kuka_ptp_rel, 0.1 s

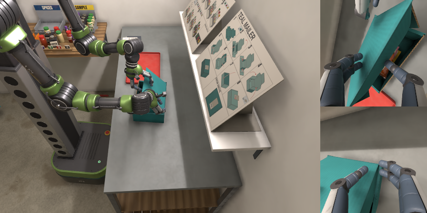R joints 4 12 87 60 -88 66, 618 -111 963, 44 33 -84, 26 -94 -23, 24, tips 0 -21 145, 12 20 147, -12 20 146. L joints -26 9 104 19 -113 51, 522 1 991, 50 -3 -87, -81 -38 -45, 49, tips 0 33 145, 12 -33 147, -12 -33 147. Torso joints 737. Base. Camera 650 -817 1806, -3 64 -77, 100 8 2

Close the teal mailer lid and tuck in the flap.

R: PTP_REL {A1 -1.02, A2 2.00, A3 -4.17, A4 1.71, A5 1.58, A6 1.59}
R: GRIP(23.7)
L: GRIP(48.0)
